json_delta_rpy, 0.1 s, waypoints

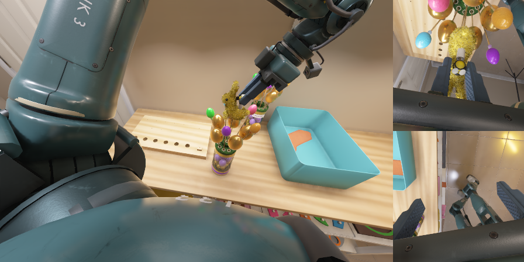R 409 -378 485, -1 0 -100, -70 -72 1, 110. L 429 136 404, -21 45 -87, -90 -44 -1, 22. Base. Head 37 46. Camera 94 48 599, 56 42 -72, 60 -80 0

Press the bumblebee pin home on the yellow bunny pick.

{"right": {"position": {"x": 0.8, "y": 0.6, "z": -0.9}, "rotation": {"roll": 0.2, "pitch": -0.1, "yaw": 0.4}}, "left": {"position": {"x": 0.4, "y": 0.0, "z": -2.8}, "rotation": {"roll": 0.4, "pitch": 0.2, "yaw": -0.1}, "grip": 0.08}, "base": {"forward": -0.1, "left": -0.1, "turn_left": 0.0}, "head": {"pan": -0.6, "tilt": 0.0}}
